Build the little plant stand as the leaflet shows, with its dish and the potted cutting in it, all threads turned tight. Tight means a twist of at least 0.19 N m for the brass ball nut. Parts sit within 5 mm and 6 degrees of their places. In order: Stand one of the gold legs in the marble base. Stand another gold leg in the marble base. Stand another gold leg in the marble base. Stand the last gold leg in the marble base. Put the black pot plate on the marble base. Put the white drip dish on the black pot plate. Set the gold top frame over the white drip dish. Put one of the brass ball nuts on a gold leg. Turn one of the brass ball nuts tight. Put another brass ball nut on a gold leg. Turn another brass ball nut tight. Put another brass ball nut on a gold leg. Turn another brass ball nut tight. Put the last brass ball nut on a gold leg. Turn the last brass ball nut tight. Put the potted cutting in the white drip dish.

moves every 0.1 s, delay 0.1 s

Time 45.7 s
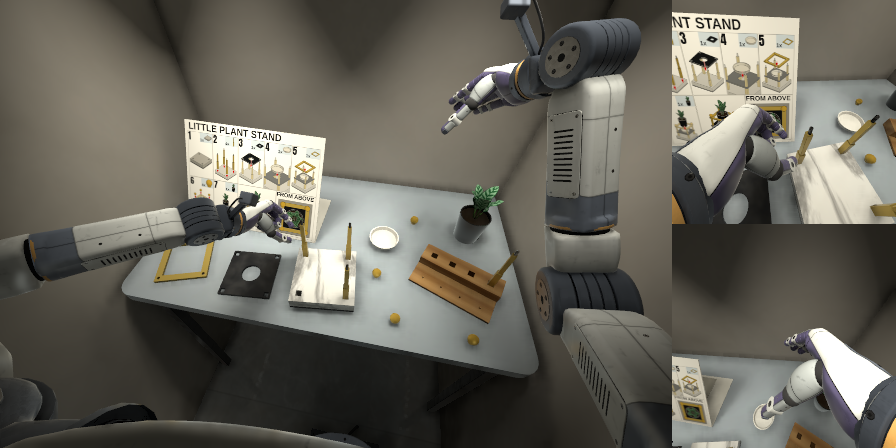C548 R557565384445580525543501590096t515488623i521606624m504606625r487607622l472604602e585590296 L469628362562579498499498400019t515477624i515429625m506456574r490460566l478461560e375574289

R518501508504518505500 L531459498500507499500
R514501500504517505500 L543467498500507499500
R512500494504517504500 L548476497500507500500e524505530
R510499486504518504500 L552483497500506500500e529506533
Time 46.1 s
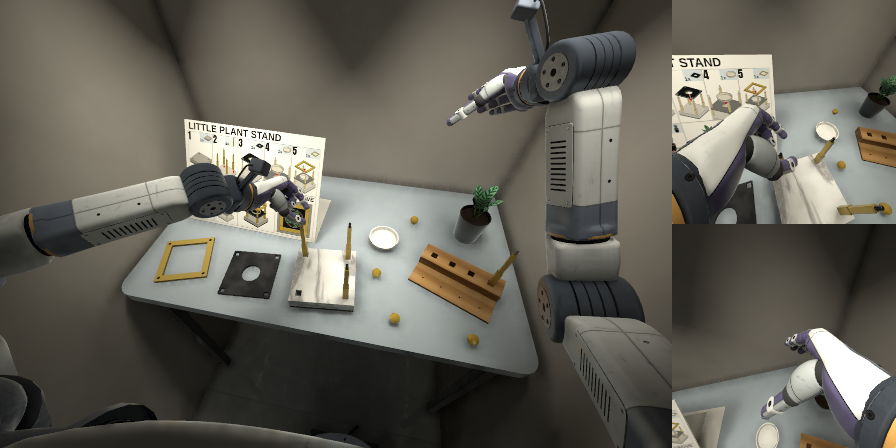C548 R564565387448574544564500577096t515488623i521606624m504606625r487607622l472604602e586592294 L482612361562578492490498401019t515477624i515429625m506456574r490460566l478461560e377571295

R509498480504517504500 L553488496500506500500
R507497474504517504500 L555492495501506500500
R506496469505517504500 L555496495501506500500
R505496465505517503500 L555499495500506499500
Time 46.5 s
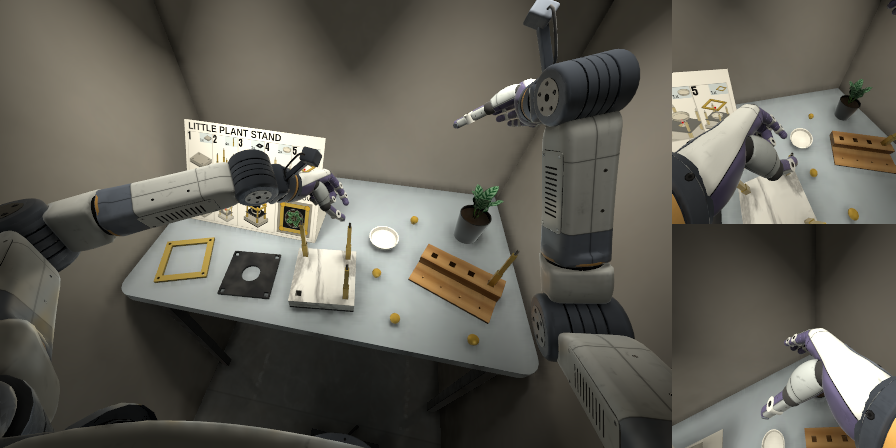C548 R568564378458567561582500557096t515488623i521606624m504606625r487607622l472604602e585599290 L505608359560579487480499402019t515477624i515429625m506456574r490460566l478461560e391574309

R505496462505517503500 L555502494500507499500e543508524
R506496462505516503500 L554505494501507500500e544506522
R506497464504515502500 L555508494501506500500e546508519
R508498472503513501500 L555510493500506500500
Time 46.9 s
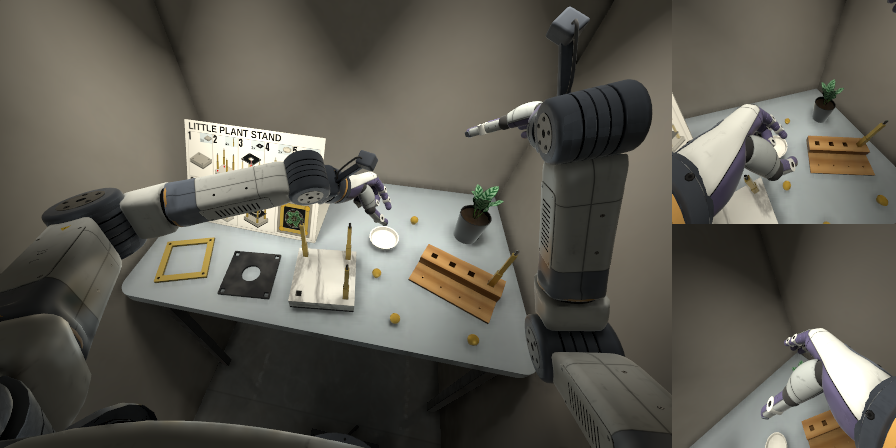C548 R571561363472560575594500535096t515488623i521606624m504606625r487607622l472604602e585605285 L529609357559578481470499404019t515477624i515429625m506456574r490460566l478461560e410578320

R508499483503509501500 L554512493500506499500
R505501493501505500500 L553514493500506499500
R502501498 L552517492500506500500e547507505
L551518492501507500500e547505503
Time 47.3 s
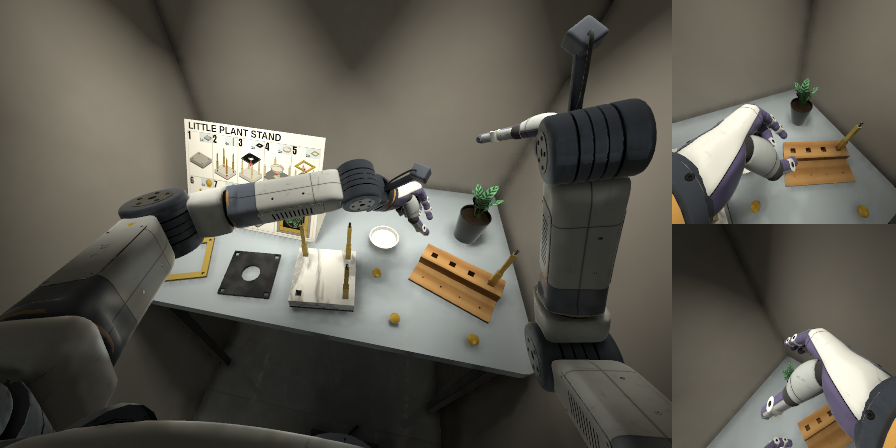C548 R574561357481557580597500524096t515488623i521606624m504606625r487607622l472604602e585607283 L554615353557578475460499408019t515477624i515429625m506456574r490460566l478461560e435583326

L550519492501507499500e546507499
L550523491500506499500e548508496
L549525491500506500500e548506493
L545527490501507500500e546506490
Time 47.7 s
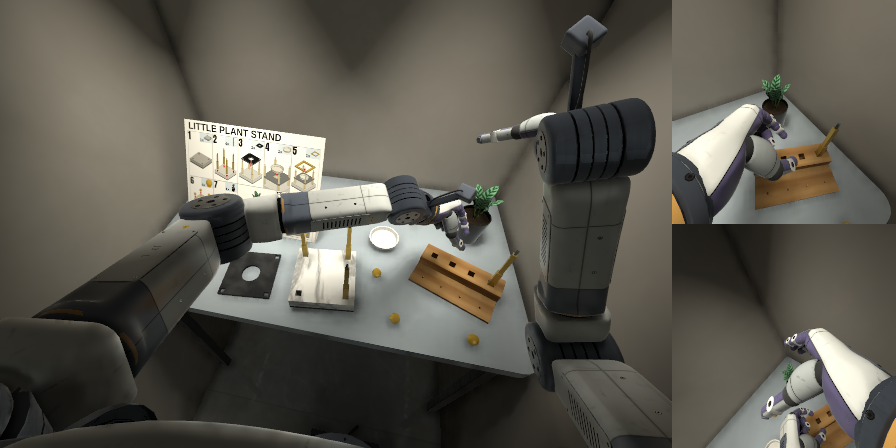C548 R574561357481558579597500524096t515488623i521606624m504606625r487607622l472604602e585607283 L573623349555578470452499412019t515477624i515429625m506456574r490460566l478461560e451585325

L542527489501507499500e544506487
L533525490501505499500
L522520493500504500500
L510512497500502500500
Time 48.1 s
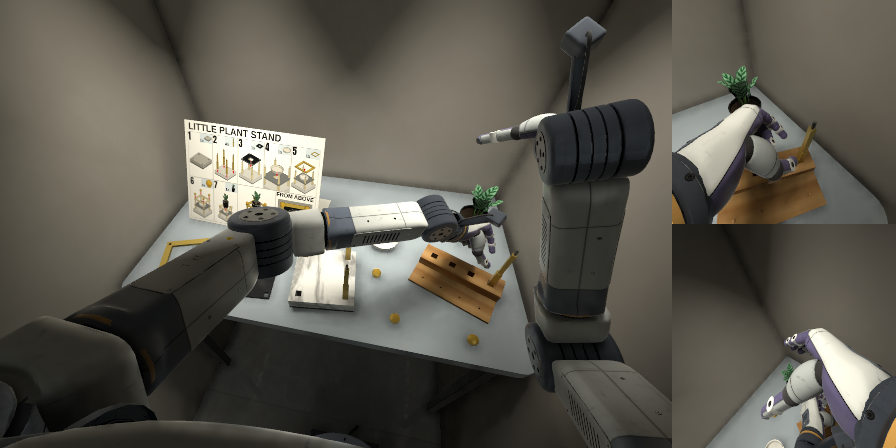C548 R574561357480558579597500524096t515488623i521606624m504606625r487607622l472604602e585607283 L590635345552578465444500417019t515477624i515429625m506456574r490460566l478461560e471588319

L502504500
hold
hold
L504507497500501500500
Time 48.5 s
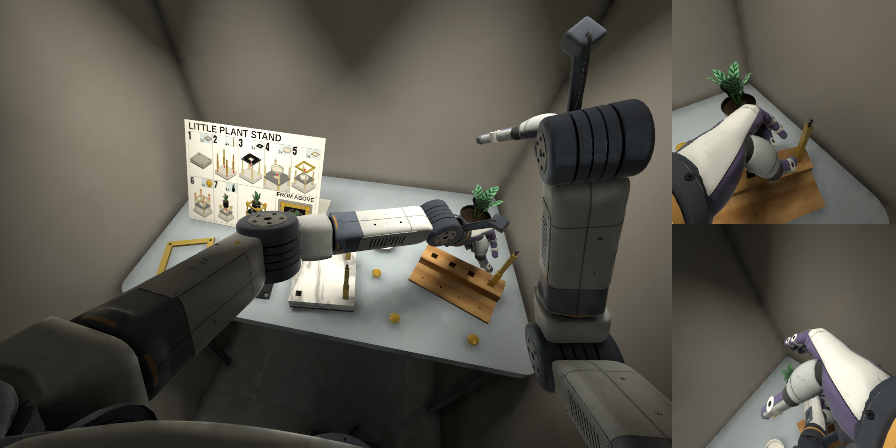C548 R574561357480558579597500524096t515488623i521606624m504606625r487607622l472604602e585607283 L591636344552578465443500418019t515477624i515429625m506456574r490460566l478461560e472588319

L509513494
L511516492500501500500
L510515493
L508513494
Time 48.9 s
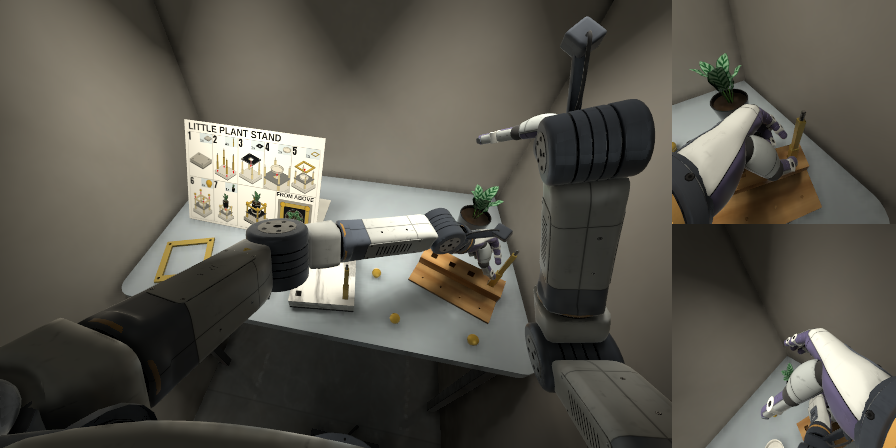C548 R574561357480558579597500524096t515488623i521606624m504606625r487607622l472604602e585607283 L594641342551578464442500418019t515477624i515429625m506456574r490460566l478461560e476590316

L507511495
L504506498
L502502499
hold
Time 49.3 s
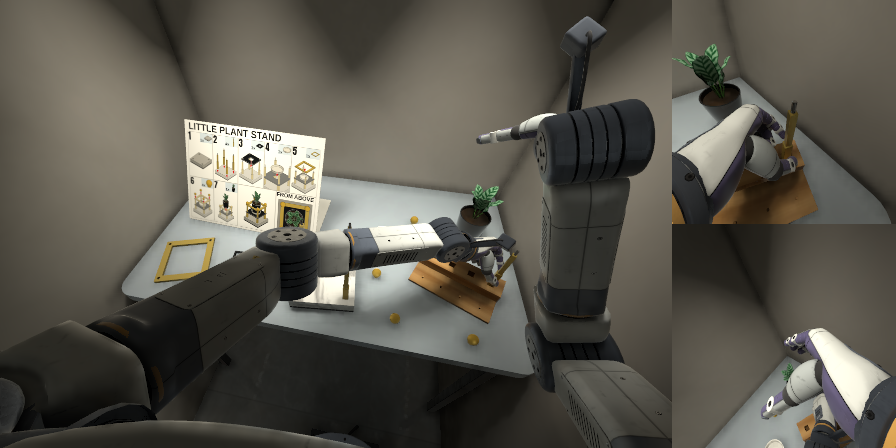C548 R574561357480558579597500524096t515488623i521606624m504606625r487607622l472604602e585607283 L596645340551578464442500418019t515477624i515429625m506456574r490460566l478461560e480592313

hold
Lt500496500i500504500
hold
Lt500496500i500504500
Lt500497500i500504500
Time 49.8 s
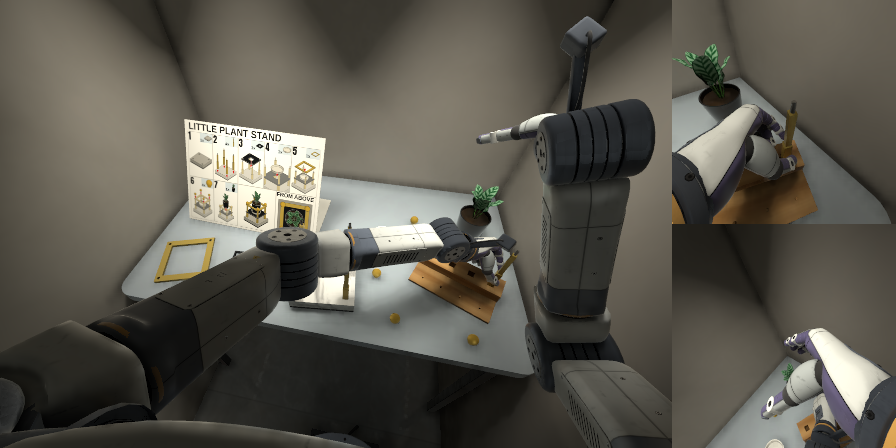C548 R574561357480558579597500524096t515488623i521606624m504606625r487607622l472604602e585607283 L596645340551578464442500418015t515474624i515432625m506456574r490460566l478461560e480592313

Lt500497500i500504500
Lt500497500i500504500
Lt500496500i500505500
Li500505500
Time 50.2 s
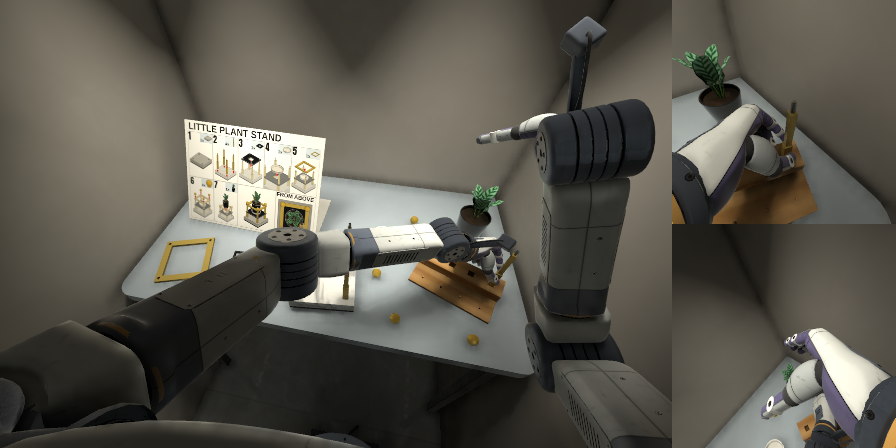C548 R574561357480558579597500524096t515488623i521606624m504606625r487607622l472604602e585607283 L596645340551578464442500418009t515470624i516437625m506456574r490460566l478461560e480592313

Lt500497500i501505500
Lt500496500i501505500
Lt499500500i500501500
Lt500496499i500505498m500500499r500500499
